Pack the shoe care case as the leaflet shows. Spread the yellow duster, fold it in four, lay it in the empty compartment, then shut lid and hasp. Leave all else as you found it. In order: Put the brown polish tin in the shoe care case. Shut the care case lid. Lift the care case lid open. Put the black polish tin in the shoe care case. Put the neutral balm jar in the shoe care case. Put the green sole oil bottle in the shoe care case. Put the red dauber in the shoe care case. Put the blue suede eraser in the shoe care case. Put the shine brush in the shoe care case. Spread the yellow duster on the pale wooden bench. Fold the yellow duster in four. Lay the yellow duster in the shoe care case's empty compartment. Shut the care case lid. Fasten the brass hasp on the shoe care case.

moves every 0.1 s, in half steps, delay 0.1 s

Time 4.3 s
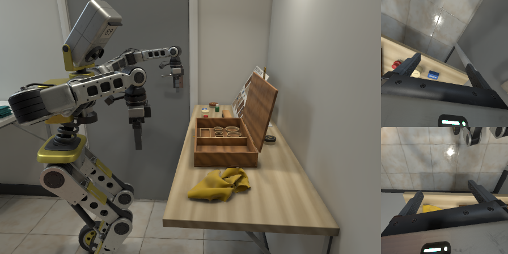C519 R455585460500600500485500599110e397542419 L481581646500600500486500599110e412536665

hold
L482500493
L456500481
L434500474
L422500469
L417502468
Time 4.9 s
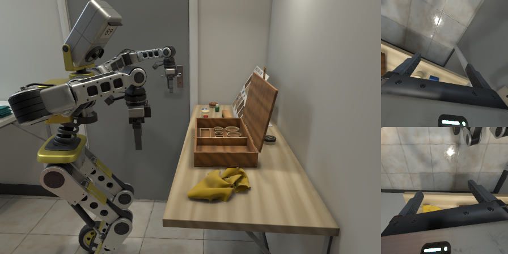C519 R455585460500600500485500599110e397542419 L470581642501600500486500599110e406538669

L417504468
L434516474
L457534483e471512510
L479532491
L494514498
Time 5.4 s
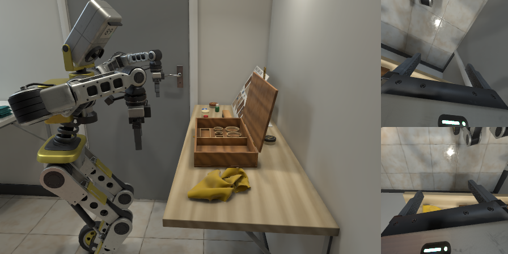C519 R455585460500600500485500599110e397542419 L453586635501600500485500599110e394542674

L500504500499500502500
L500500500
hold
B497500496
B488500486
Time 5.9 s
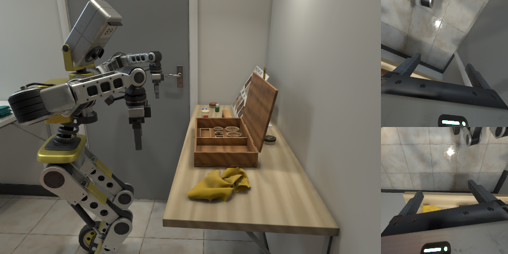C519 R455585460500600500486500599110e397542419 L453587635500600500486500599110e393542674

B476501473
B464501461
R496498499 L498498499 B455502450
R497500497 B447503440
B441504433
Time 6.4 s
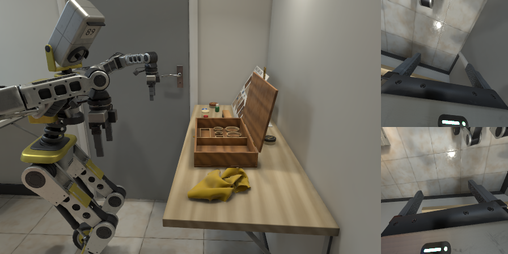C519 R424585448500600500499500600110e367542416 L447587621500600500499500600110e393542669

L500500500 B437504430
B436504428
B438504429
B441504433
B446503439
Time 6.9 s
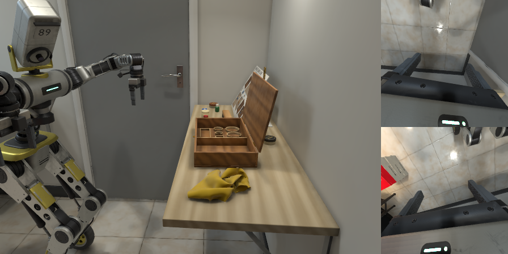C519 R362585437500600500526500596110e298541422 L430587598500600500526500596110e392542659

B454502447
B463502457
L502502501 B473501469
B485500482
R503500500 B497500495
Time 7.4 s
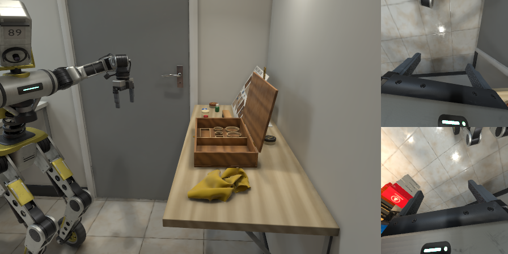C519 R322585440500600500542500591110e253541437 L417587587500600500542500591110e389542652

L503502500 B506500502
B514500504
B522500505
B530500507
B538500509
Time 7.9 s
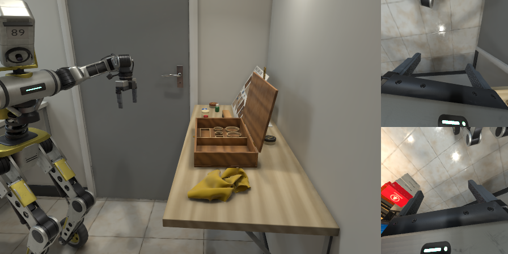C519 R330585437500600500541500591110e257542435 L423587585500600500541500591110e392542651

B544501511
B550501513
R502500501 B555501514
B560501515
L500500500 B564501516
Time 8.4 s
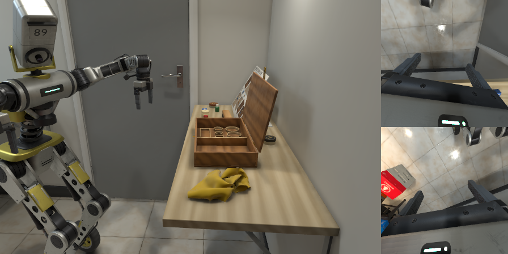C519 R357585429500600500537500593110e286542423 L443587581500600500537500593110e411542644

B567501516
B568501517
B569501517
B569501517
B569501517
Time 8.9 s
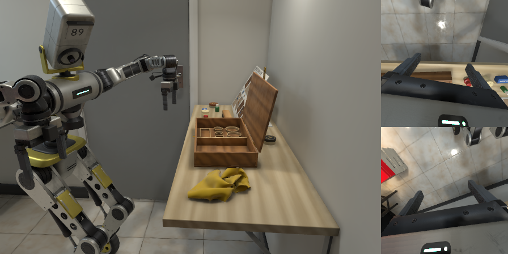C519 R403585417500600500531500595110e329542408 L479587575500600500531500595110e440542637

B567501517
B564501516
R500500500 B559501515
B555500513
B550500512
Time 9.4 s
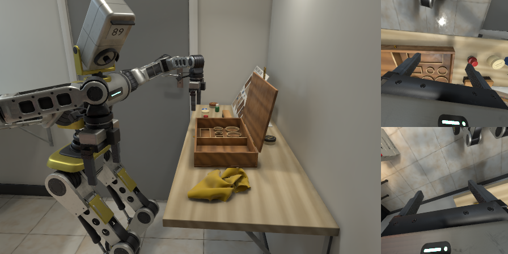C519 R444585410500600500525500597110e371542395 L510587572500600500525500597110e468542631

B544500511
B536501509
B529501507
B522500506
B514500504
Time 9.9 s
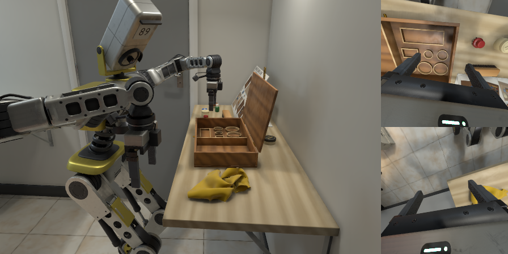C519 R469585407500600500521500598110e398542389 L528587571500600500521500598110e485542628

hold
hold
hold
hold
hold
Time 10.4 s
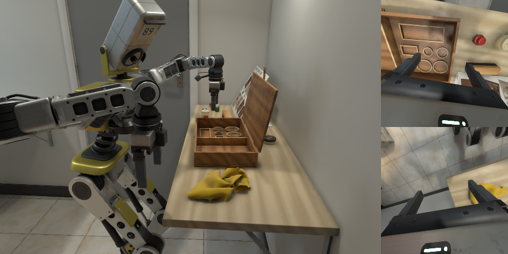C519 R471585406500600500521500598110e402542388 L530587571500600500521500598110e488542628

hold
L503500534500492497500
L508500569500484497500
L508500587500478497500
L509500593501476496489
L509500599502470494500
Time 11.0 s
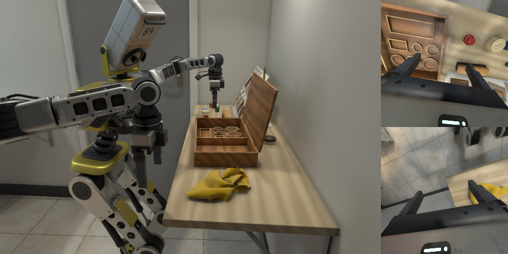C519 R471585406500600500521500598110e402542388 L532587583502600500511500599110e481547633

L510500601502466494486
L510500604502466494500
L511500605504466493491
L510500604504466493500
L511500603501466493492
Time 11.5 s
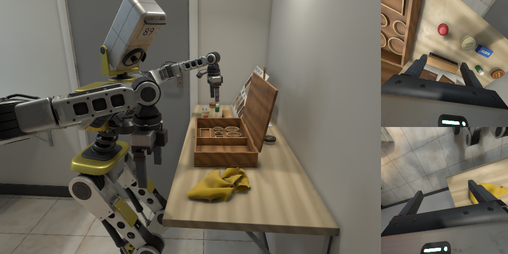C519 R471585406500600500521500598110e402542388 L535587611507600502480499598082e468554638

L511500603501466493500
L511500600504466493500
L509500593505466494500
L508500587507464495500
L508498584507464495500
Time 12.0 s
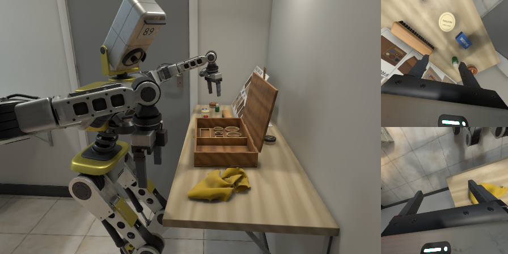C519 R471585406500600500521500598110e402542388 L537587639512599507449500586074e463557640

L508498584507466495500
L508500584507466495500
L508500584507466495500
L509500583507466495500
L507504579507464495500
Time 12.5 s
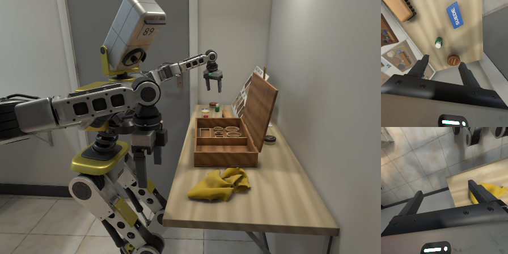C519 R471585406500600500521500598110e402542388 L539587662512598516424499565074e465555639

L508512569507464495500
L508524559507468495500
L506546546505480497500
L505562535
L503568518
